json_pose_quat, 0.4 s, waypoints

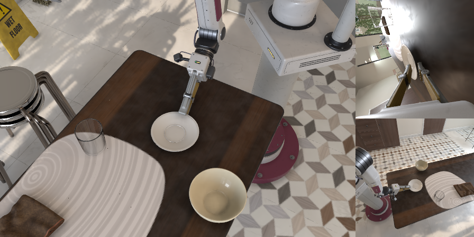R 485 230 28, 54 70 -47, -28 -37 -88, 21. Camera 692 875 913, -16 -57 -81, -96 27 0
{"arm": {"position": [0.485, 0.230, 0.028], "rotation": [0.488, -0.811, 0.274, -0.167], "gripper": 0.021}}

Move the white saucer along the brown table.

{"arm": {"position": [0.493, 0.240, 0.028], "rotation": [0.484, -0.815, 0.273, -0.166]}}
